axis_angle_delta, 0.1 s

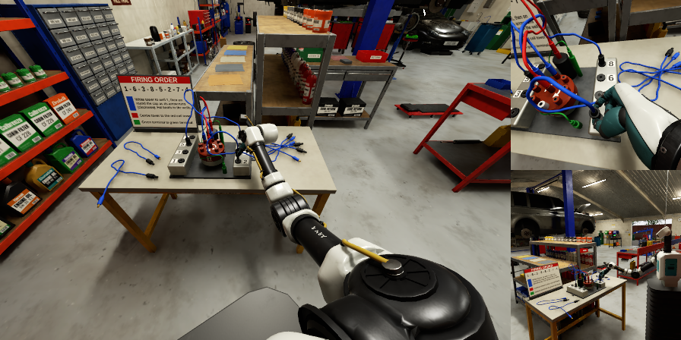R 689 -308 135, 28 61 -74, 74 -63 -24, 3, tips 6 37 121, 16 66 126, 7 45 63, -10 43 56, -22 42 51. Base. Head -30 42. Camera 78 -46 652, 62 -37 -69, -50 -87 1

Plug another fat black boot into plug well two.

position: 0.0 0.0 0.0; gripper: 0.0; thumb: 1.4 3.3 -1.7; index: 0.9 -4.8 -2.9; middle: 0.0 0.0 0.0; ring: 0.0 0.0 0.0; little: 0.0 0.0 0.0
base: 0.0 0.0 0.0
